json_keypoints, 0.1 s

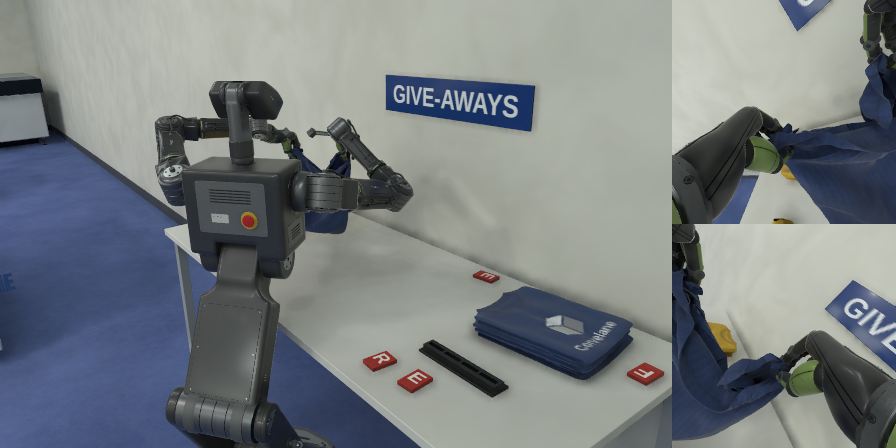R 611 -112 378, 42 5 -91, 90 9 42, 0, tips 15 44 122, 21 57 126, 7 59 126, -12 49 122, -28 50 110. L 624 93 373, 38 -12 -92, -89 23 -40, 3, tips 20 -44 121, 21 -63 126, 4 -61 125, -13 -54 122, -28 -56 109. Base. Camera -1277 -672 828, 90 29 -34, 29 -96 -3
{"right": {"points": [561.2, -117.9, 487.1, 602.3, -113.0, 374.1, 620.4, -111.2, 382.5], "thumb": [15.4, 43.6, 122.3], "index": [20.9, 56.8, 126.5], "middle": [6.6, 58.5, 126.5], "ring": [-12.4, 48.5, 122.0], "little": [-27.8, 50.3, 109.7]}, "left": {"points": [578.1, 107.4, 482.7, 614.1, 95.8, 368.3, 634.5, 90.6, 377.5], "thumb": [20.0, -44.3, 121.4], "index": [20.9, -63.5, 126.4], "middle": [3.7, -61.2, 125.5], "ring": [-12.7, -54.3, 121.7], "little": [-28.0, -56.0, 109.1]}, "base": [0.0, 0.0, 0.000]}

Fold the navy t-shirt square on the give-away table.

{"right": {"points": [563.9, -99.0, 486.5, 606.5, -97.2, 373.9, 624.6, -96.9, 382.5], "thumb": [21.8, 81.5, 98.0], "index": [19.1, 28.5, 112.1], "middle": [5.2, 42.3, 118.0], "ring": [-12.4, 49.3, 122.0], "little": [-27.7, 50.7, 109.7]}, "left": {"points": [599.4, 122.1, 483.8, 637.7, 106.7, 370.7, 654.9, 100.9, 379.1], "thumb": [21.4, -78.1, 99.2], "index": [19.5, -34.0, 113.1], "middle": [4.9, -47.4, 118.9], "ring": [-12.5, -55.1, 121.4], "little": [-28.0, -55.9, 109.1]}}
